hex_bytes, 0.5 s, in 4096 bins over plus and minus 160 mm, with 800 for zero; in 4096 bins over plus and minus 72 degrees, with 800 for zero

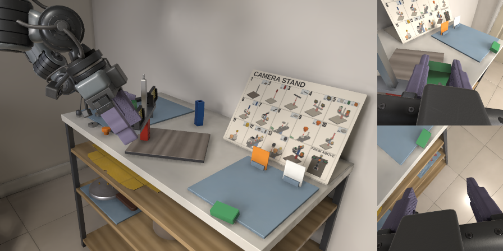R -104 234 532, 53 85 4, 8 0 -100, 80. L -181 315 920, 97 23 -11, -14 12 -98, 35. Base. Camera 511, 2 39 92, 100 -4 0

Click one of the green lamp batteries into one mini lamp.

80080080080080080024F7A680F81C8017FD804FD4800800800
